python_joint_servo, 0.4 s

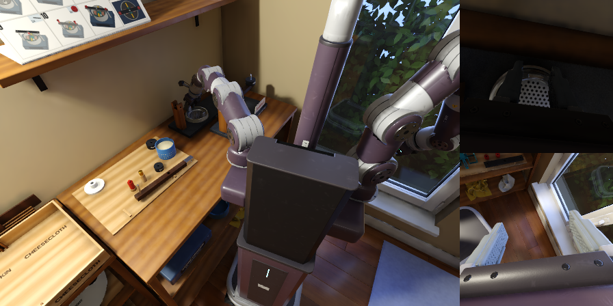R joints 58 -6 25 137 65 49 -2, 299 -279 252, 56 38 -73, 80 -46 38, 94. L joints 45 71 10 45 -26 33 -130, 483 681 72, 12 46 -88, 97 -25 0, 40. Torso joints 729. Base. Camera -496 14 848, 65 27 -71, 37 -93 -2
right.servo_j([1.007, -0.098, 0.429, 2.399, 1.141, 0.847, -0.032])
right.gripper.move(0.094)
left.servo_j([0.778, 1.236, 0.168, 0.778, -0.459, 0.572, -2.264])
left.gripper.move(0.040)
torso.move(0.729)
base.move(0.000, 0.000, 0.000)

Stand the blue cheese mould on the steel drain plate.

right.servo_j([1.009, -0.097, 0.430, 2.399, 1.140, 0.848, -0.033])
left.servo_j([0.776, 1.190, 0.181, 0.813, -0.459, 0.573, -2.260])
base.move(0.000, 0.000, -0.001)
